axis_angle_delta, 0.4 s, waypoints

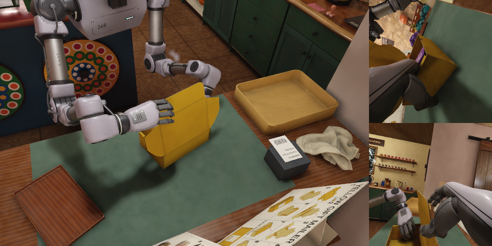R 496 -101 252, -22 71 -67, 45 68 58, 58, tips 15 10 124, 24 83 125, 5 83 126, -14 83 122, -36 83 110. L 471 119 24, 47 -6 -88, -1 100 -7, 30, tips 15 -24 125, 22 -70 125, 5 -69 126, -13 -69 122, -33 -70 109. Base. Camera 1038 -478 888, -51 47 -72, 63 77 5

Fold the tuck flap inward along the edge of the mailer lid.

right position: 0.1 2.9 -0.4; rotation: -0.65 -0.56 0.51 5.8; gripper: 5.7; thumb: 0.1 0.0 0.0; index: 0.0 0.0 0.0; middle: 0.0 0.1 0.0; ring: 0.0 0.0 0.0; little: 0.0 0.1 0.0
left position: 0.0 0.0 0.1; rotation: -0.82 -0.58 -0.01 0.1; gripper: 3.0; thumb: 0.0 0.0 0.0; index: 0.0 0.1 0.0; middle: 0.0 0.0 0.0; ring: 0.0 0.0 0.0; little: 0.0 0.0 0.0
base: 0.0 0.0 0.0
